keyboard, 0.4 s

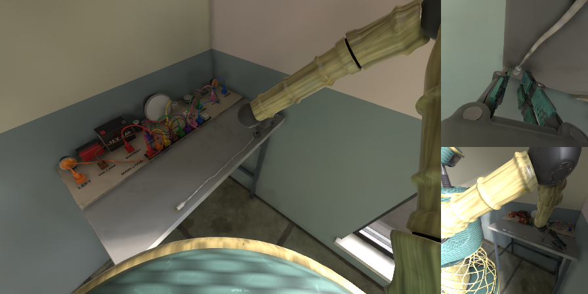R 227 534 664, 54 57 61, -75 1 66, 24. Base. Camera 567, 0 74 68, 100 0 0

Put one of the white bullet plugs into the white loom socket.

> f4
